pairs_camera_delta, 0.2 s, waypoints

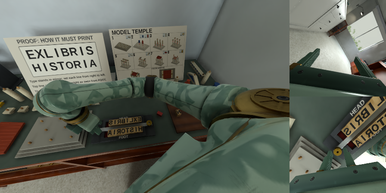R -208 136 401, 1 63 78, 90 34 -28, 34. L -198 866 216, 28 80 -54, -65 -25 -71, 110. Base. Head -38 51. Camera 1233, 0 -63 -78

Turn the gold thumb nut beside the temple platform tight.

R: position x=+1 y=-1 z=+1 rotation rx=+0.1 ry=+0.0 rz=+0.0 grip=-34 | L: position x=+0 y=+0 z=+0 rotation rx=+0.1 ry=+0.0 rz=+0.1 | base forward=+0 left=+0 turn_left=+0.0
